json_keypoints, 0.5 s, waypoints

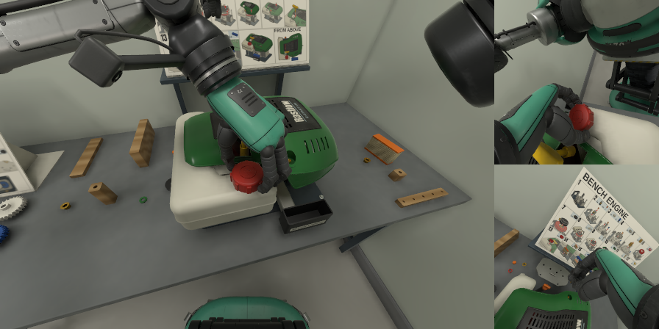R 581 62 414, 2 1 -100, 98 19 2, 0, tips 15 44 119, 24 47 124, 6 47 124, -10 43 57, -22 41 52. L 350 -5 236, 0 0 -100, 54 84 0, 51, tips 15 -8 124, 25 -75 126, 7 -74 126, -10 -43 56, -22 -41 51. Base. Head 0 35. Camera 183 0 448, 66 0 -75, 0 -100 0
{"right": {"points": [579.0, 60.5, 533.5, 571.0, 59.9, 413.4, 590.6, 63.6, 413.7], "thumb": [15.2, 44.3, 119.3], "index": [24.2, 47.0, 124.1], "middle": [5.8, 47.1, 123.5], "ring": [-9.9, 42.8, 56.6], "little": [-21.8, 41.3, 51.6]}, "left": {"points": [349.0, -5.0, 356.0, 368.9, 25.1, 236.1, 330.2, -34.5, 235.9], "thumb": [15.4, -8.3, 124.4], "index": [24.8, -74.7, 125.6], "middle": [6.6, -74.1, 125.6], "ring": [-10.0, -42.9, 55.6], "little": [-21.8, -41.5, 50.7]}, "base": [0.0, 0.0, 0.000], "head": [0.001, 0.619]}

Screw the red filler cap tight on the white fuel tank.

{"right": {"points": [579.4, 60.4, 533.4, 571.4, 59.9, 413.3, 591.0, 63.6, 413.6], "thumb": [15.5, 48.0, 117.7], "index": [23.2, 43.8, 122.9], "middle": [4.6, 44.3, 122.1], "ring": [-10.0, 41.5, 59.2], "little": [-21.0, 41.0, 54.0]}, "left": {"points": [350.2, -5.1, 369.4, 375.3, 33.1, 249.7, 326.1, -42.7, 249.2], "thumb": [14.6, -2.4, 124.5], "index": [23.7, -87.2, 125.7], "middle": [6.6, -87.1, 125.6], "ring": [-10.0, -41.9, 59.8], "little": [-20.9, -38.5, 54.8]}, "head": [0.002, 0.619]}
